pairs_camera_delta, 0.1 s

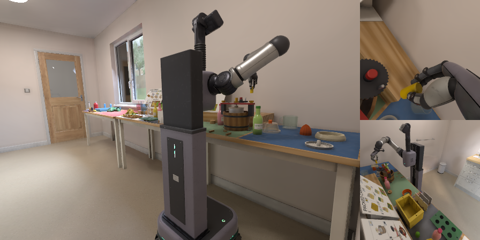R 500 -226 1191, 4 99 15, 65 -14 75, 13, tips 13 26 104, 21 50 106, 6 52 105, -9 36 47. Base. Camera 998, -3 -99 -15

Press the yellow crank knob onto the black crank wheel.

position x=-32 y=+3 z=+21 rotation rx=-0.1 ry=-2.5 rz=-0.4 grip=-13 thumb thumb_x=+2 thumb_y=+15 thumb_z=-5 index index_x=-2 index_y=-9 index_z=-3 middle middle_x=+0 middle_y=-6 middle_z=-3 ring ring_x=+0 ring_y=-1 ring_z=+0 | base forward=+0 left=+0 turn_left=+0.0
